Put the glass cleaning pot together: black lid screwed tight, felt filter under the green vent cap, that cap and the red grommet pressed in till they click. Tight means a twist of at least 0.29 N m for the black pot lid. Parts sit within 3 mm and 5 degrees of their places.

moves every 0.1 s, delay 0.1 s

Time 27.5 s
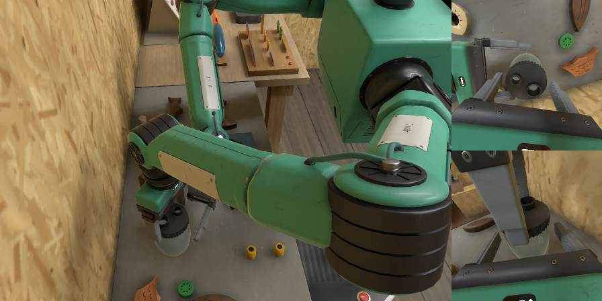C546 R472672358466531411407500536100e480600482 L470662356500600500457500410087e535573297

R512488540501501499500 L505475497501488503500
R508489544503504497460 L507483494502478504500
R498491550505511492460e505465524 L508492490503471505500e519505488
R488494555508518488460 L509497488503467506500e520508487
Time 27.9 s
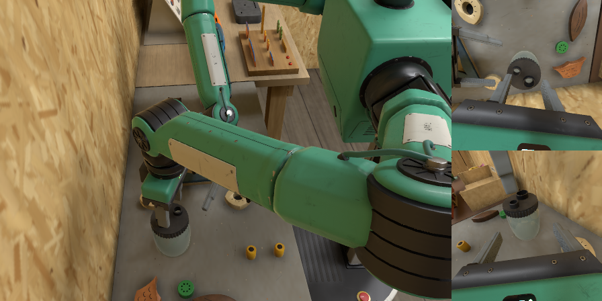C546 R475667377461537415410504543073e480588494 L472654354494600502485501401054e543572294

R481497559510522486471 L509499488504466506500e521510487
R478498562510525486500 L509499489505465506500
R477498564509528487500 L509499490507465506500
R477497565509529488500 L509499489507466506500
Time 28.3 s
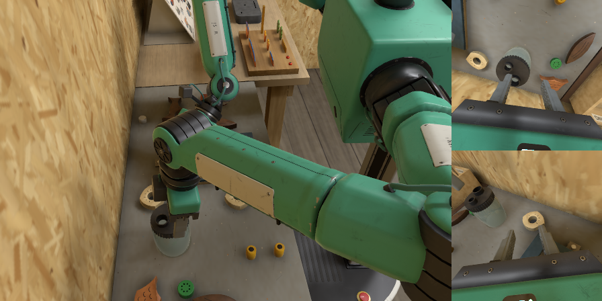C546 R466667403445557439432512572044e487569501 L476654348484599503536509407054e553577288

R478497565508529489500e513474518 L509499488508466505500
R479497564508530490500e503496533 L510499489509466505500e524523487
R479498566508531492500e496514543 L509499489510466505500e525528487
R480499566507531494500e498515538 L509499489510466505500e525530488
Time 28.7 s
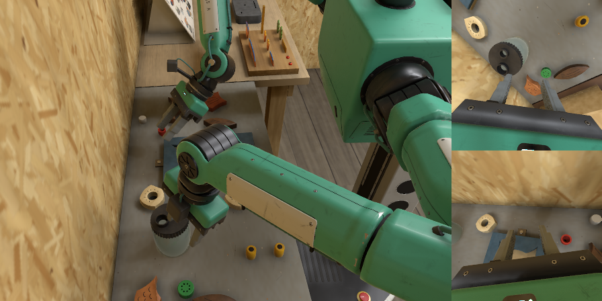C546 R457666430435571473470509595044e490565515 L479654343474596505575524438054e565587282

R480500561507529496500e497517532 L509498489511466505500
R480503554507526497500e497516523 L510498488512467505500
R478511540505519498500e493524518 L510499488513468504500
R476520525503511499500e490532512 L509500489514468504500
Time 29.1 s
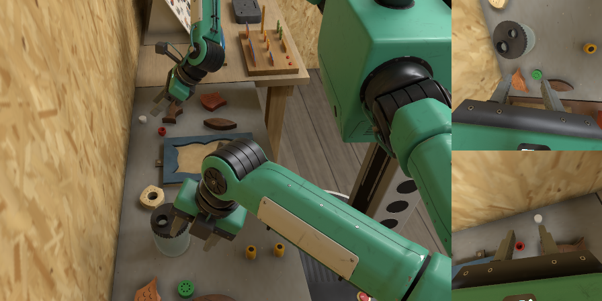C546 R448668452435576503506501600044e488573526 L483654338465593507592536487054e576604278

R478521513501505500500 L508502490515468504500
R485516506 L507504491515468504500
R493507502 L507507492516468504500
L506509493517468504500e520537505
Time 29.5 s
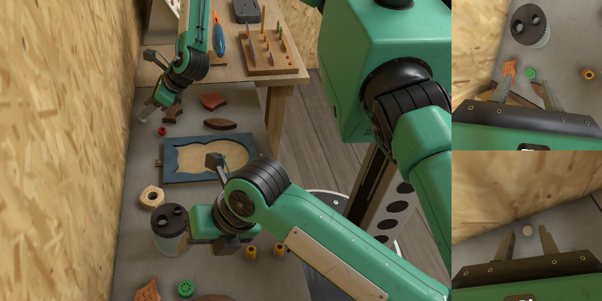C546 R441676455435576507510500599044e486581528 L486656334455589509584538539054e586624278

L506511493518469503500
L506512494518470503500
L505511494519470503500
L505511494520471503500
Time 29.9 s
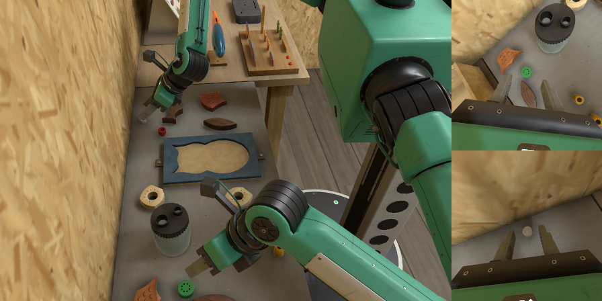C546 R441676455435576507510500599044e486580527 L488661330447584510554524581054e595641282

L503513494519473503500
L500515496517476503500
L492520499512483502500
L485525502507491501500e495504501
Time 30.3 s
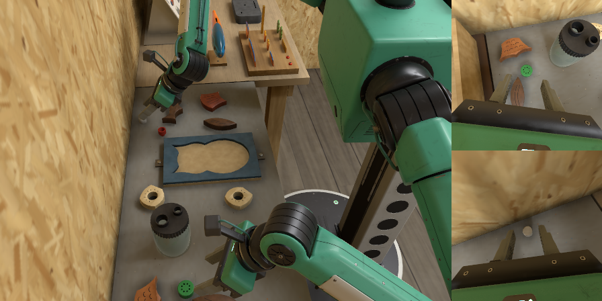C546 R441676455435576507510500599044e486580527 L487668328440580511522503598054e600655289

L484523503
L488516502500499501500
L494507501
L499502502500500500500
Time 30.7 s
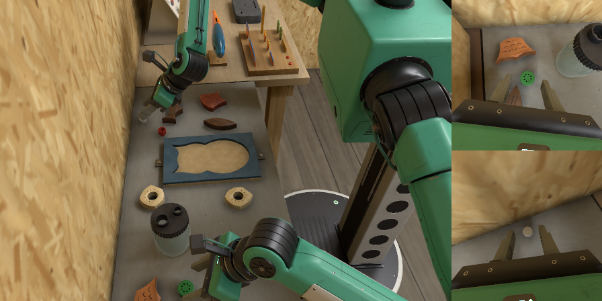C546 R440676455435576507510500599044e486580527 L481676329440579511518501598054e597654288

hold
hold
R495506501500501500500
R490512501e494519499
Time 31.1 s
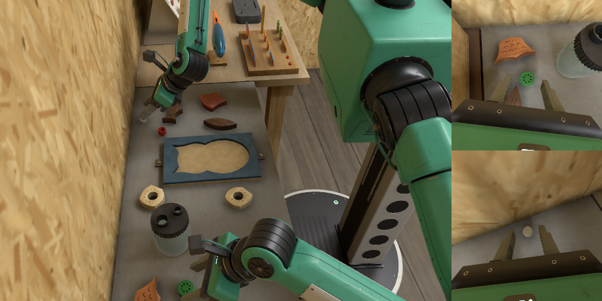C546 R440676455435576507511500599044e485581527 L481676329440579511518500598054e597654288

R490514501e494524504
R493511502e496521504
R498506502e498512502
hold
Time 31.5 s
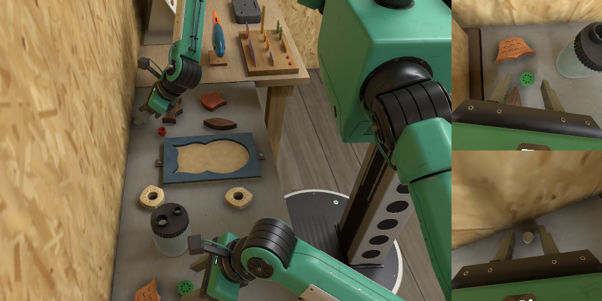C546 R436682455435576507511500599044e484589529 L481676329440579511518500598054e597654288

hold
hold
R500499501500500500460
R500499501500500500460
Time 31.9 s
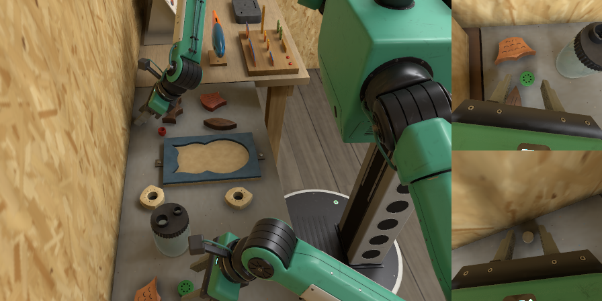C546 R436682455435576507511500599034e484589529 L481676329440579511519500598054e597654288

R501499500500500500466
hold
R501499501
hold
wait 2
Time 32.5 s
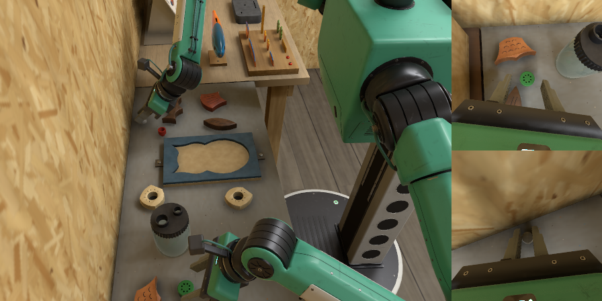C546 R436682455435576508511500599020e484589529 L481676329440579511519500598054e597654288

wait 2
R502493501
R504485499
R508475494500498500500
R512470486500495498500
